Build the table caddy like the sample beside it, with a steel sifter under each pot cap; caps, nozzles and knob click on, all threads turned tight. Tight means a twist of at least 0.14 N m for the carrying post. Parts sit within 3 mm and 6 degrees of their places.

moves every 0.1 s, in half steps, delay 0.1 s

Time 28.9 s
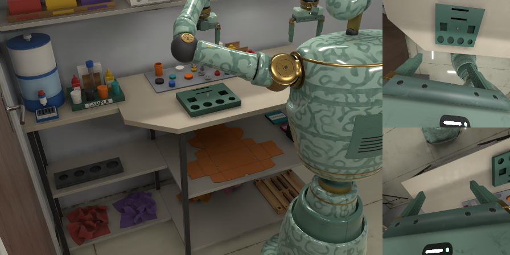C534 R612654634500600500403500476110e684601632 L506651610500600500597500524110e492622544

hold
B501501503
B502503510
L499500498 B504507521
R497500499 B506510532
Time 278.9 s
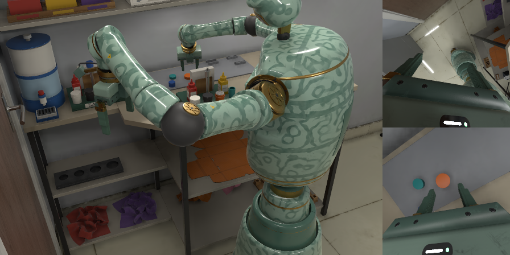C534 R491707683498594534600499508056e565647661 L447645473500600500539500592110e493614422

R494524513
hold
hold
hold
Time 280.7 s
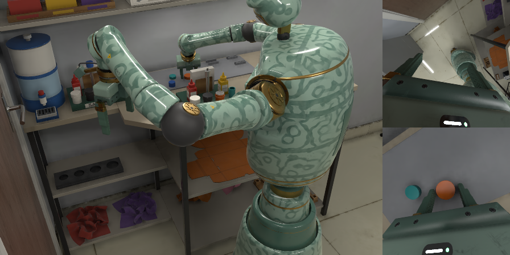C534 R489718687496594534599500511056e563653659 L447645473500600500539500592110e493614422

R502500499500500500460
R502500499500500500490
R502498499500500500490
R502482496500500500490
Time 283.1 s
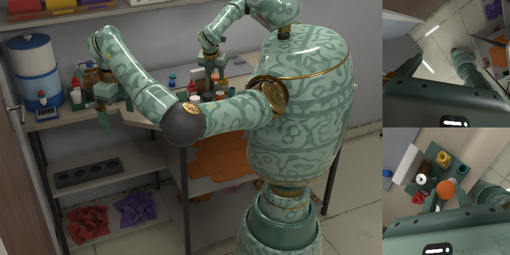C534 R520689616513594533593500462043e555623656 L447645473500600500539500592110e493614422

R510550482
R505526492
hold
R500500500
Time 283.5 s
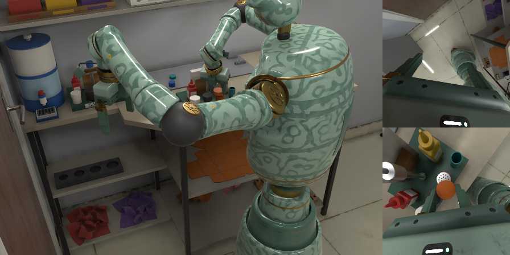C534 R522700611514594531591500460043e550630655 L447645473500600500539500592110e493614422

hold
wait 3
R501498502
hold
hold
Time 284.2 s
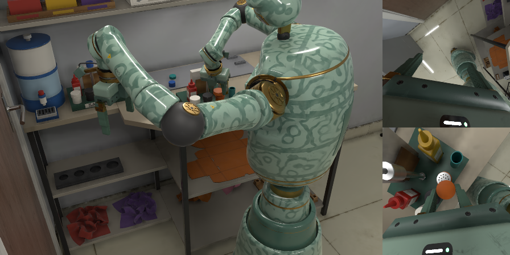C534 R522700612514594531592500460043e551630655 L447645473500600500539500592110e493614422

hold
R505500511510500494500
R507502524520500490500
R506506522523500488500
R506508517522500489500
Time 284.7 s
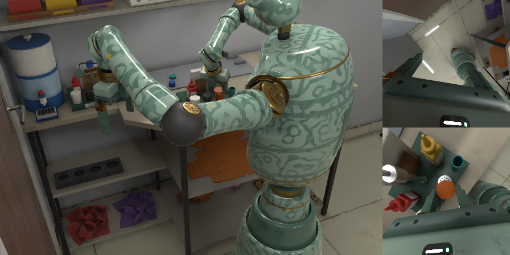C534 R523701614517591538591500460043e548628653 L447645473500600500539500592110e493614422

R504510510512500493500
R503510505505500497500
R506506506
R504502507498500501500
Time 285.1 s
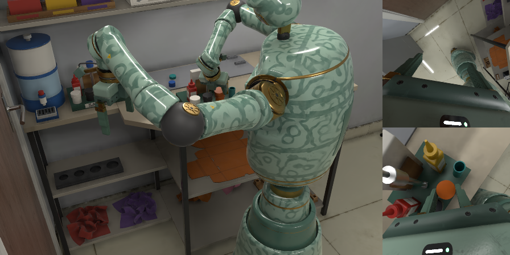C534 R524703616522586547591498459043e544628650 L447645473500600500539500592110e493614422

R503502505487500506500
R504506502476500510500
R504508502474500511500e563536541
R502508499478500511500
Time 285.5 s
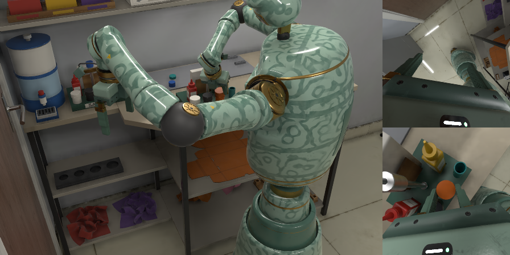C534 R524704617519590539592498460043e550630654 L447645473500600500539500592110e493614422

R501504497486500508500
R499500498495500503500
hold
hold
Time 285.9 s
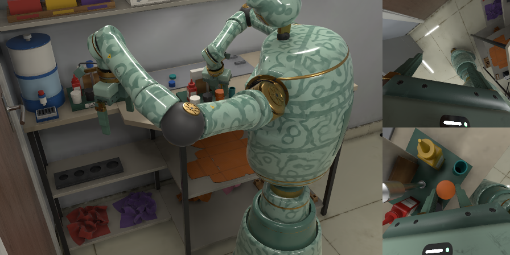C534 R524705618514595529592499460043e558635659 L447645473500600500539500592110e493614422

R503504501
R503510501
R503514501
R503518501
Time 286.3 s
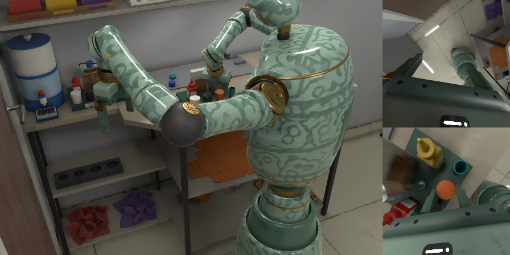C534 R524706618514595529592499460043e557635659 L447645473500600500539500592110e493614422

R504522502
R505524504
hold
R505520504
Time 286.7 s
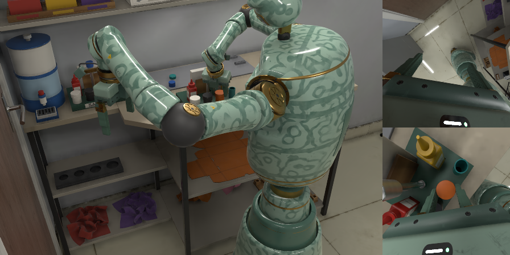C534 R524706617513594531592500460043e557636659 L447645473500600500539500592110e493614422

R504510502
R506498501
R504490500
R502482499
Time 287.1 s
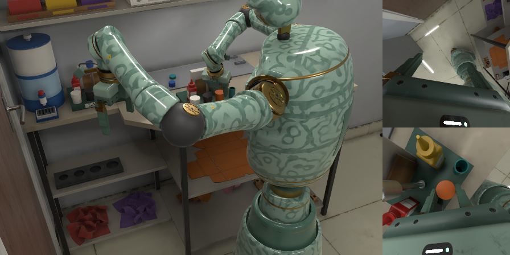C534 R524706618514594530592499460043e557636659 L447645473500600500539500592110e493614422

R501482497
R501488497
hold
hold
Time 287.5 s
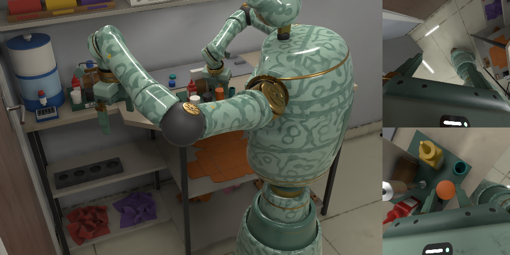C534 R524704618514594530592499460043e557634659 L447645473500600500539500592110e493614422

hold
R502506499
R502512499
R502514499
R502510499499500498510
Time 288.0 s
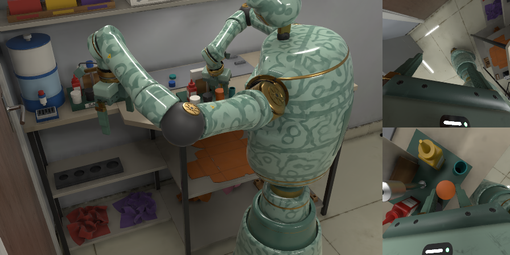C534 R524705618514594530592499460043e557634659 L447645473500600500539500592110e493614422

R502506499499500498507
hold
hold
R500496500
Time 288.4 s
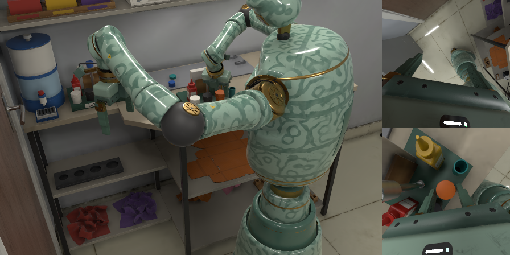C534 R524706617515594529592498460050e557636659 L447645473500600500539500592110e493614422

R500480500
R500460500
R496432505
R494412509500498500500
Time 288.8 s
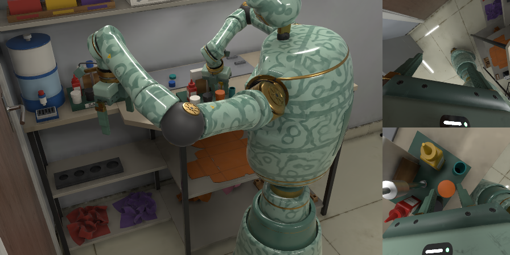C534 R524701618515595529592498460050e557633659 L447645473500600500539500592110e493614422

R489400513502498499500
R484402519503496498500
R468422540506492499500
R453450564510486496500
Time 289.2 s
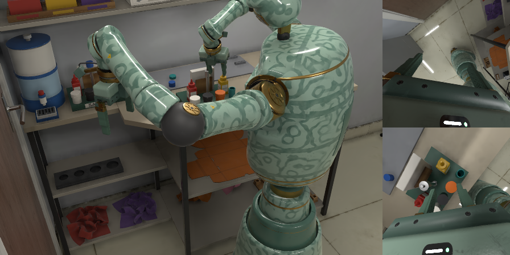C534 R521681621514594531593499462050e561619658 L447645473500600500539500592110e493614422

R443486579511482495500e495518503
R437512585513482494500
R437526585514482496500
R437530585515482498496
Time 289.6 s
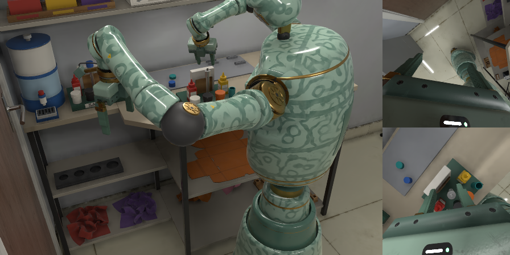C534 R509678637513591540596498473050e561620658 L447645473500600500539500592110e493614422

R438536583513480499500
R440540582513480499500
R441548580514482501500
R442552578513482502500
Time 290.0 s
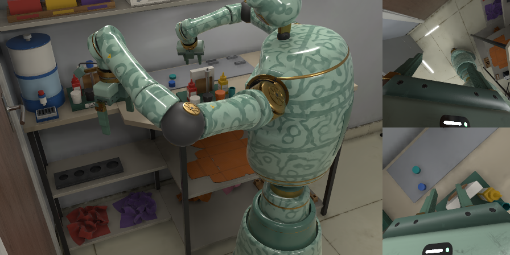C534 R495686655508587549599498486046e557630658 L447645473500600500539500592110e493614422

R443556575513482502500
R443558572513482502500
R445558571513484502500
R443558572513482502500
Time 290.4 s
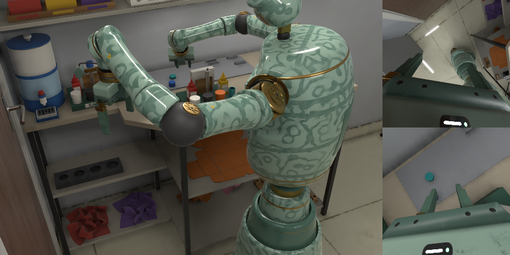C534 R483697670502582557600499498046e553642656 L447645473500600500539500592110e493614422

R445556571511482503500
R447554567511484503500
R460548550509488504500
R476538529507490503500
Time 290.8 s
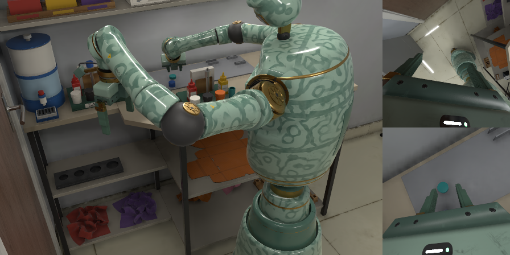C534 R472708685496578562600499508046e547651651 L447645473500600500539500592110e493614422

R491522512
R498508504
hold
hold
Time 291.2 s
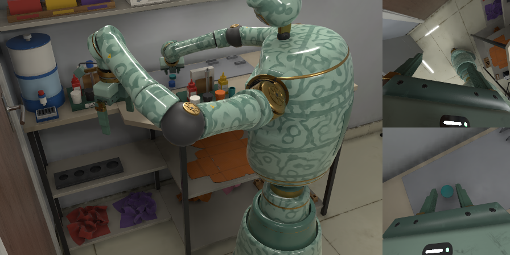C534 R470712687493577564599500511046e545653649 L447645473500600500539500592110e493614422

hold
hold
R502510499
R502520499
R502526499
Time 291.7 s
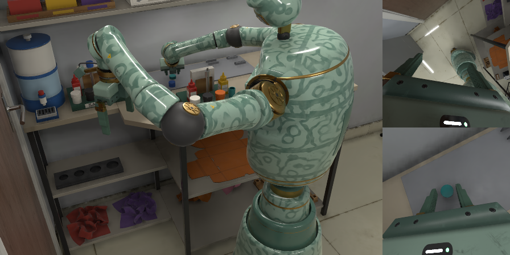C534 R470714687493577564599500511046e545654649 L447645473500600500539500592110e493614422

R502522499
R501514497
hold
R500502500
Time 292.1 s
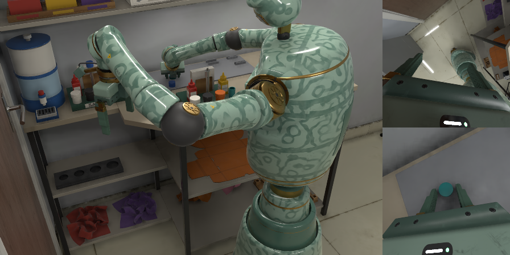C534 R470718687493577564599500511046e544656647 L447645473500600500539500592110e493614422

R500500500500500500460
R500500500500500500460
R500500500500500500467
hold
R502496499
R505480497500502500500
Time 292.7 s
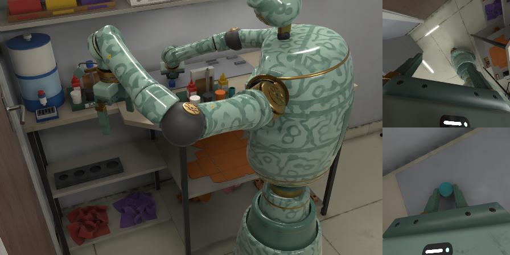C534 R470718687493577564599500511033e544656647 L447645473500600500539500592110e493614422

R511460491500504500500
R528444469500510500500e522468524
R548436447502518499500
R561434435502522499500
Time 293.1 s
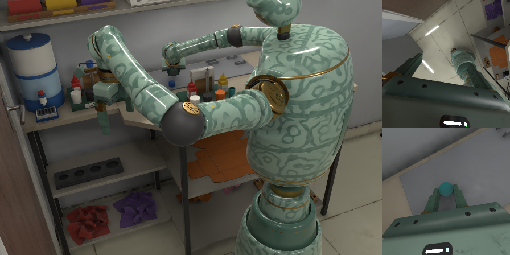C534 R472711684495577564600500508033e547653650 L447645473500600500539500592110e493614422

R566436431500524500500
R565434430499524498500
R565436430501524497500
R564436428501524497500
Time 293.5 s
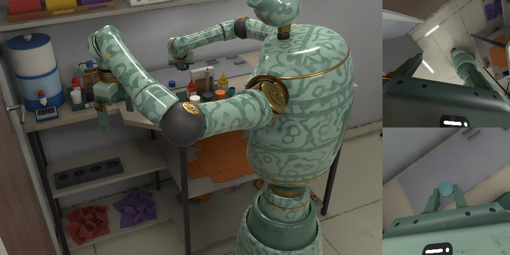C534 R486697670504577564600501492033e553646656 L447645473500600500539500592110e493614422

R564436428499526498500
R565442427499526498500
R570450422500526500500e492388484
R575458419499528498500e492392475 Le500500500
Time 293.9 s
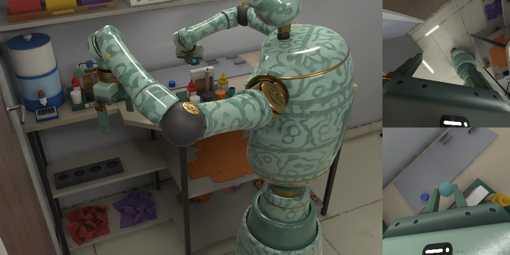C534 R499685655515577563597501476033e553631656 L447645473500600500539500592110e493614422

R578464417499530498500e492410472
R580472416499532498500
R577484415499530498500
R570516422499528498500
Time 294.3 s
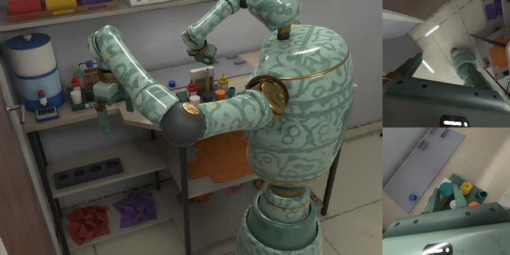C534 R515678638526577559591501458033e552612651 L447645473500600500539500592110e493614422

R564550428501524497500
R556574438500522500500e458538486
R549578446500518500500e462558495
R537568461498514501500e473556498
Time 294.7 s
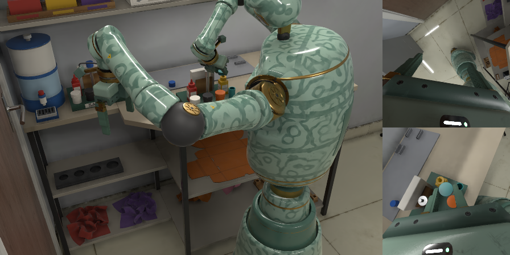C534 R528686623537576554582500443033e545611646 L447645473500600500539500592110e493614422

R522550475498508501500e480546498
R509526488
R504510495
hold
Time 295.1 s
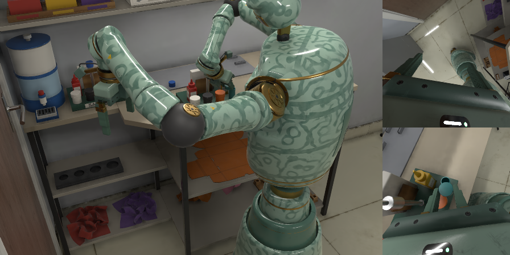C534 R533697617540577550578500438033e541620646 L447645473500600500539500592110e492615422

hold
R510502513507500493500
R516504523514500484500
R518506522516500483500
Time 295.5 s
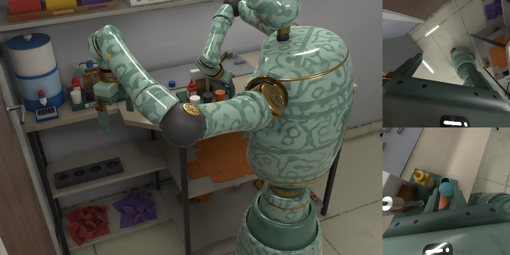C534 R534698618541575552578500438033e541620646 L447645473500600500539500592110e492615422

R515508517515500486500
R509510511509500492500
R506510506
R505506504
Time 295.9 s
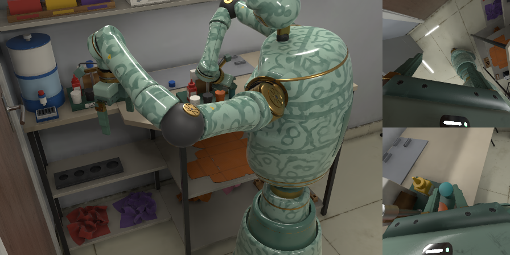C534 R537700622548565559578499437033e537621642 L447645473500600500539500592110e492615422

R506502506498500501500
R506502506491500508500
R504504502482500516500
R503506501480500517500
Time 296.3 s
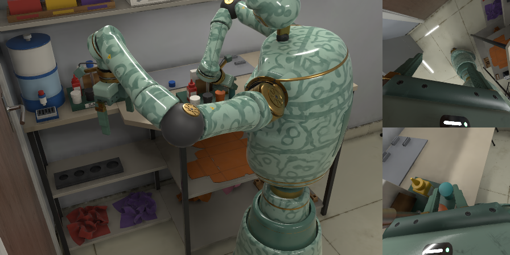C534 R538701623547567557578498437033e539622645 L447645473500600500539500592110e492615422

R502508499482500513500
R502504499489500509500
hold
R500500500
